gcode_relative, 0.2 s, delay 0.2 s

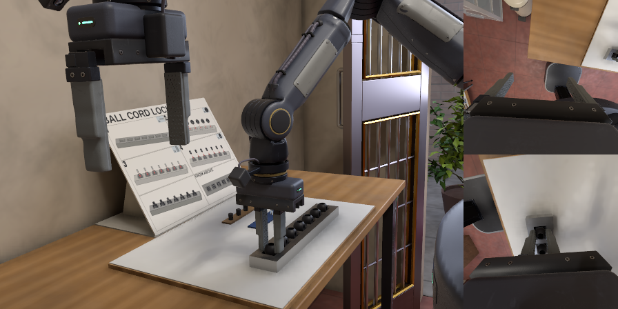R 447 -26 46, 0 0 -100, 100 -8 0, 20. L 417 342 297, 0 0 -100, 0 -100 0, 110. Camera 151 675 369, 45 -87 -20, -89 -45 -5

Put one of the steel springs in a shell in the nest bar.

T1 G91 G1 X-0.2 Y0.2 Z7.5 A0.0 B0.0 C0.0 S30.8
